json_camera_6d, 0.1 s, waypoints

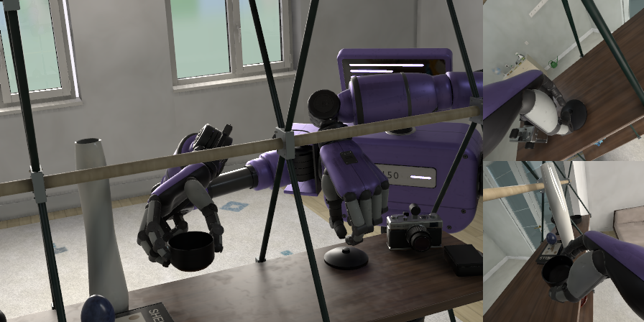R -122 205 1511, 31 81 -50, -93 16 -32, 97, tips 27 17 218, 41 141 219, 11 140 219, -18 76 98, -39 74 89. L 263 195 1600, 8 95 30, -35 -26 90, 6, tips 29 -58 197, 31 -105 198, 10 -76 129, -17 -71 115, -37 -69 104. Camera 742, -6 -95 -30
{"right": {"position": [-0.122, 0.205, 1.511], "rotation": [0.183, -0.562, -0.807, -0.934, 0.156, -0.320], "gripper": 0.097, "thumb": [0.027, 0.017, 0.218], "index": [0.041, 0.141, 0.219], "middle": [0.011, 0.140, 0.219], "ring": [-0.018, 0.076, 0.098], "little": [-0.039, 0.074, 0.089]}, "left": {"position": [0.263, 0.195, 1.600], "rotation": [-0.934, 0.176, -0.311, -0.349, -0.259, 0.901], "gripper": 0.006, "thumb": [0.029, -0.058, 0.197], "index": [0.031, -0.105, 0.198], "middle": [0.010, -0.076, 0.129], "ring": [-0.017, -0.071, 0.115], "little": [-0.037, -0.069, 0.104]}}

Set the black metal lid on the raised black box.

{"right": {"position": [-0.122, 0.203, 1.510], "rotation": [0.187, -0.568, -0.802, -0.931, 0.157, -0.329], "gripper": 0.083, "thumb": [0.029, 0.037, 0.217], "index": [0.040, 0.131, 0.219], "middle": [0.011, 0.132, 0.218], "ring": [-0.018, 0.076, 0.098], "little": [-0.038, 0.073, 0.089]}, "left": {"position": [0.263, 0.199, 1.602], "rotation": [-0.931, 0.144, -0.336, -0.363, -0.262, 0.894], "gripper": 0.015, "thumb": [0.029, -0.052, 0.196], "index": [0.030, -0.111, 0.198], "middle": [0.010, -0.076, 0.129], "ring": [-0.018, -0.071, 0.115], "little": [-0.037, -0.069, 0.104]}}
